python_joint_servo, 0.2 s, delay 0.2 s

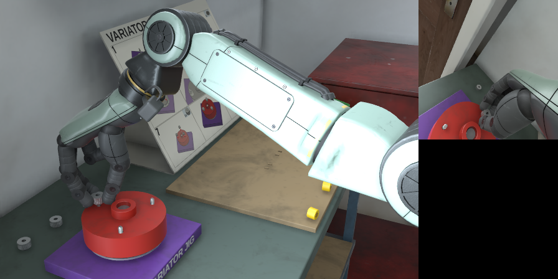R joints 8 18 92 16 -76 -26, 679 -12 894, 0 -1 -100, 95 32 0, 9, tips 20 42 148, 31 70 150, 7 71 149, -14 51 68. Torso joints 706. Camera 238 451 1278, 44 -79 -43, -88 -48 0
arm.servo_j([0.140, 0.309, 1.605, 0.278, -1.332, -0.456])
arm.gripper.move(0.009)
arm.move_thumb(0.020, 0.042, 0.148)
arm.move_index(0.031, 0.070, 0.150)
arm.move_middle(0.007, 0.071, 0.149)
arm.move_ring(-0.014, 0.051, 0.068)
torso.move(0.706)

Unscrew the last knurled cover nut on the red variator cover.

arm.servo_j([0.222, 0.463, 1.366, 0.580, -1.531, -1.076])
arm.gripper.move(0.000)
arm.move_thumb(0.020, 0.061, 0.142)
arm.move_index(0.029, 0.062, 0.146)
arm.move_middle(0.007, 0.064, 0.146)
arm.move_ring(-0.014, 0.051, 0.067)
